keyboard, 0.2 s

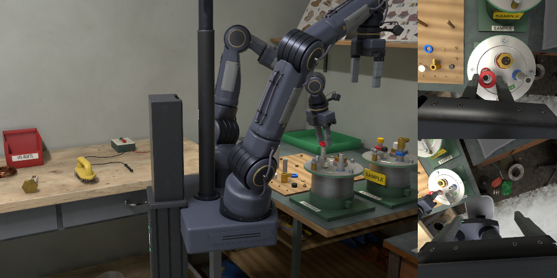R 455 160 1313, 0 100 0, 20 0 -98, 110. L 420 414 1591, 22 97 10, 42 0 -91, 35. Base. Camera 655, 0 25 97, 100 1 0

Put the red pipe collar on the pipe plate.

L> x9
